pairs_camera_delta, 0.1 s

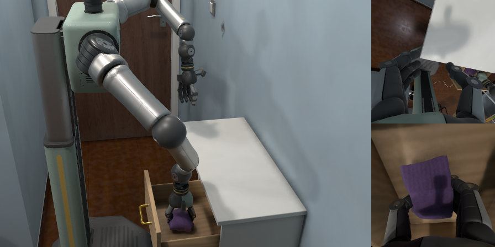R -21 383 1631, -2 86 50, 98 -8 19, 26, tips 0 -23 144, 23 20 146, 0 20 146, -23 20 146. L 20 -108 1936, 7 94 33, 44 26 -86, 52, tips 0 36 145, 23 -34 146, 0 -34 147, -23 -34 147. Base. Camera 1805, 3 -87 -50

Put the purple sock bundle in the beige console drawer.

R: position x=+0 y=+1 z=+2 rotation rx=+0.0 ry=-0.1 rz=+0.1 grip=-2 thumb thumb_x=+0 thumb_y=+0 thumb_z=+0 index index_x=+0 index_y=+0 index_z=+0 middle middle_x=+0 middle_y=-1 middle_z=+0 ring ring_x=+0 ring_y=+0 ring_z=+0 | L: position x=+0 y=+0 z=+0 grip=+1 thumb thumb_x=+0 thumb_y=+1 thumb_z=+0 index index_x=+0 index_y=+0 index_z=+0 middle middle_x=+0 middle_y=+0 middle_z=-1 ring ring_x=+0 ring_y=+0 ring_z=+0 | base forward=+0 left=+0 turn_left=+0.0
